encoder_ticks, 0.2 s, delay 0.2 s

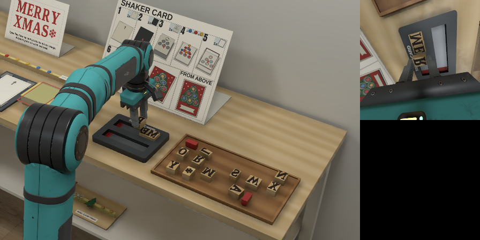R joints -23 12 95 -2 68 -71, 734 274 864, 8 0 -100, -99 -7 -7, 33. Camera -375 -634 1923, 66 46 -59, 59 -81 4
1791,2188,3130,2027,2826,1241,33

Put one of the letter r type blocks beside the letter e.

1786,2188,3134,2031,2818,1222,24
